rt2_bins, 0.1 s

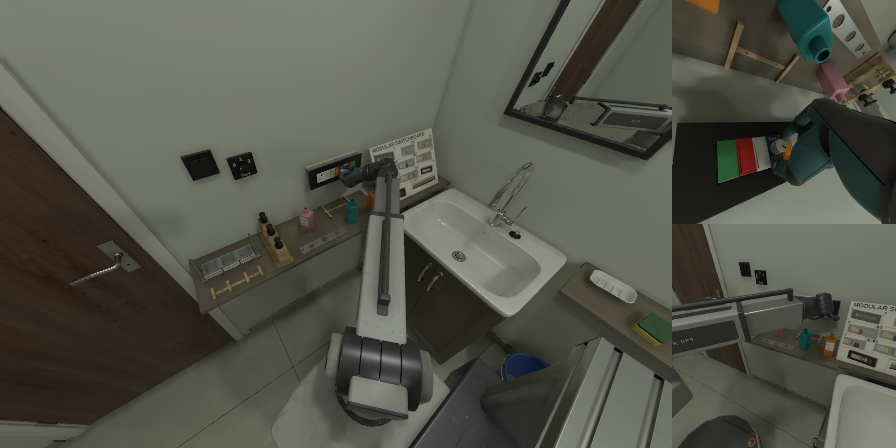R 676 -432 211, 100 -8 -1, 5 66 -75, 7, tips 14 28 120, 16 69 123, 7 32 75, -8 29 68, -17 31 60. Base. Camera 17 121 770, 55 -43 -72, -62 -79 0

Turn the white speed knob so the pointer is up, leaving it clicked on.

0 127 128 128 127 128 128 199 128 126 128 128 128 128 128 128 128 128 128 128 128 128 129 128 128 128
